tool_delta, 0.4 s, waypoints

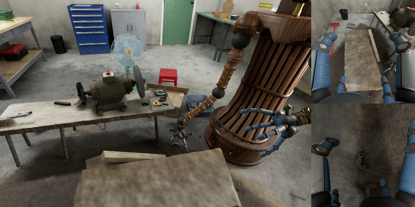R 257 1236 1012, 0 100 1, -88 0 -48, 186, tips 0 -102 179, 146 0 158, 0 104 179, -145 0 158. L 491 555 516, -87 50 1, -37 -66 65, 195, tips 0 110 179, 110 0 179, 0 -110 179, -110 0 179. Base. Camera 1313, 1 60 80, 100 -2 0

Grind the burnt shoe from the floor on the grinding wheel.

R496506505500500515474t500509500i500500500m500482499r500500500 L500500499500500500500 B501499500
